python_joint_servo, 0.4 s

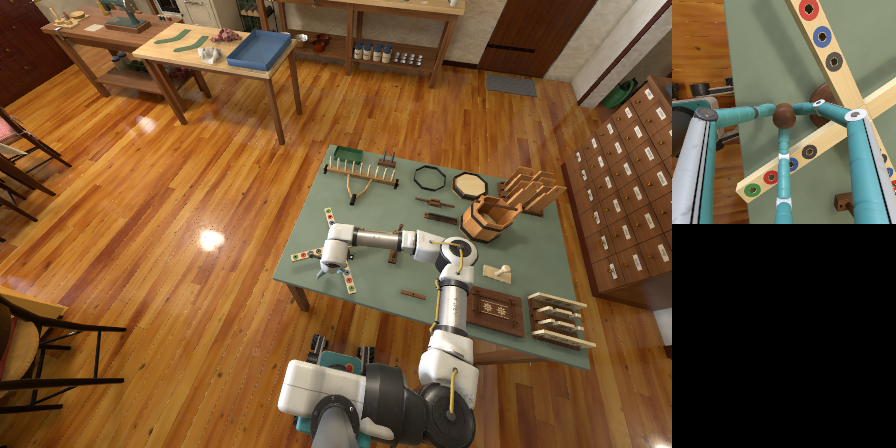R joints 85 14 -98 104 -108 75 -53, 425 122 897, 18 14 -97, 81 -58 7, 24, tips 0 -18 198, 16 10 198, -16 9 198. Torso joints 396. Base. Camera 58 10 1906, 50 11 -86, 20 -98 0
arm.servo_j([1.489, 0.252, -1.702, 1.809, -1.891, 1.308, -0.918])
arm.gripper.move(0.024)
arm.move_thumb(0.000, -0.018, 0.198)
arm.move_index(0.016, 0.010, 0.198)
arm.move_middle(-0.016, 0.009, 0.198)
torso.move(0.396)
base.move(0.000, 0.000, 0.000)

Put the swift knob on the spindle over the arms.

arm.servo_j([1.562, 0.298, -1.720, 1.896, -1.935, 1.246, -1.171])
arm.gripper.move(0.009)
arm.move_thumb(0.000, -0.004, 0.193)
arm.move_index(-0.002, -0.002, 0.191)
arm.move_middle(0.004, -0.001, 0.191)
torso.move(0.397)
